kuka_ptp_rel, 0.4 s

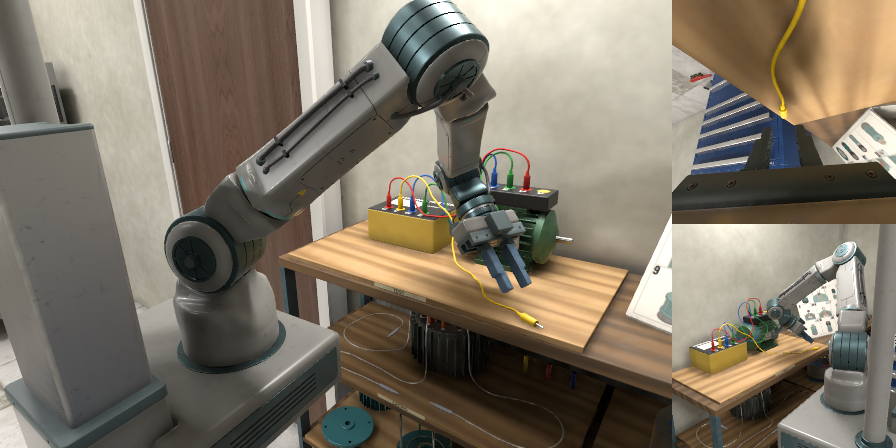R joints 70 49 60 115 -82 90 -28, 394 -324 70, -35 -61 -71, 87 -50 0, 28. Torso joints 523. Camera -292 -500 406, 74 59 -31, 61 -79 -6

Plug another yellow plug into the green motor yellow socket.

PTP_REL {A1 0.67, A2 2.35, A3 -3.57, A4 0.48, A5 -3.81, A6 -2.72, A7 1.01}
